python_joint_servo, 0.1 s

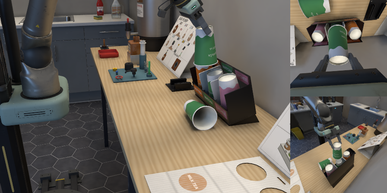R joints 67 28 62 91 -25 38 -1, 643 -194 319, 62 -1 -79, 1 100 0, 61. Torso joints 521. Camera 180 -1163 502, 23 89 -39, 97 -25 0
arm.servo_j([1.167, 0.496, 1.086, 1.587, -0.435, 0.668, -0.025])
arm.gripper.move(0.061)
torso.move(0.521)

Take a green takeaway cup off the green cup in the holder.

arm.servo_j([1.196, 0.429, 1.133, 1.614, -0.404, 0.734, 0.014])
